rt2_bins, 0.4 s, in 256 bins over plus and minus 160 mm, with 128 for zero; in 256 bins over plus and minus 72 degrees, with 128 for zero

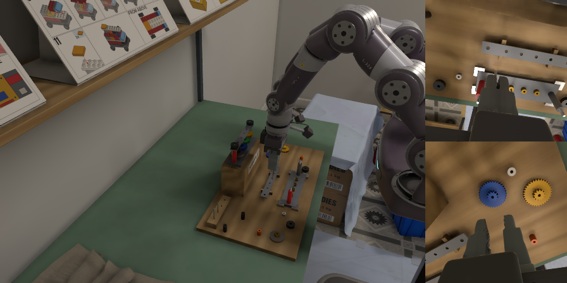R 473 -154 92, 0 1 -100, -35 -94 -1, 21. L 435 67 142, 1 1 -100, 2 -100 -1, 2. Base. Camera 253 937 789, 34 -77 -54, -91 -40 -1

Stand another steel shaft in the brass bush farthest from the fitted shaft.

0 154 96 98 128 128 115 199 94 69 109 128 128 128 254 128 128 128
